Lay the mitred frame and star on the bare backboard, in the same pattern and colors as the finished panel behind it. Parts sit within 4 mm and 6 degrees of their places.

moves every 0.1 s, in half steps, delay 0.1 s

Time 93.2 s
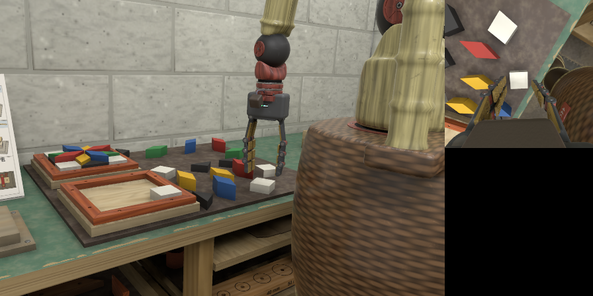C513 R530560472501600499591499458062e552390443

hold
hold
hold
hold
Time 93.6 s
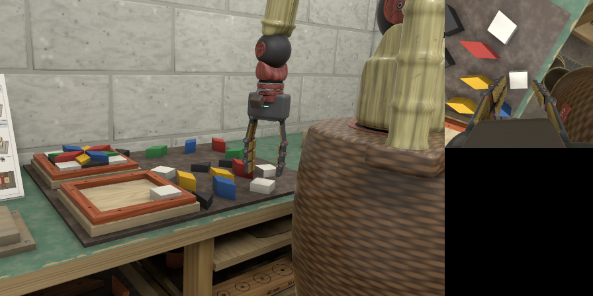C513 R530560472500600499590500457062e552390443

hold
hold
R503506500
R503514500
R502522499
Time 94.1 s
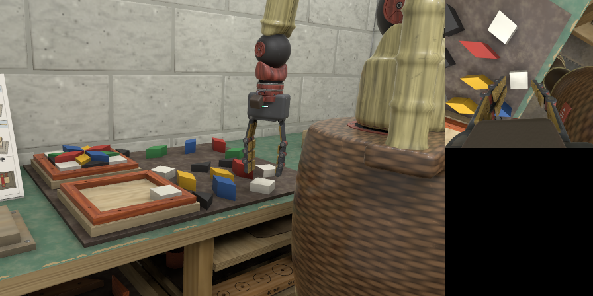C513 R530561472500600499590500457062e552391443

R503526498
R503526498
R503520498
R502512499
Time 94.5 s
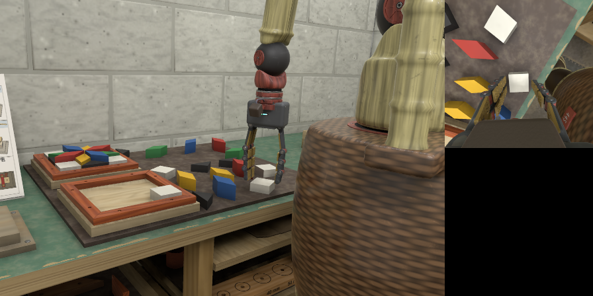C513 R530566472500600499590499457062e550394447

R503508498
hold
hold
hold
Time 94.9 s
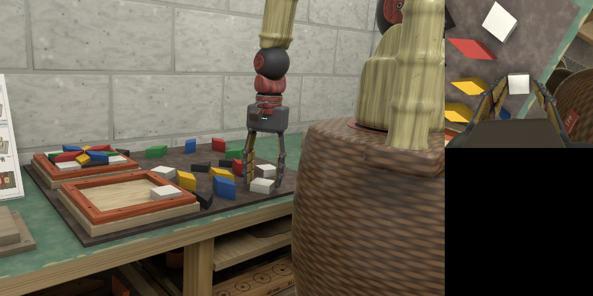C513 R530567472500600499590499457062e549396448

R502500499500500500478
hold
hold
hold
hold
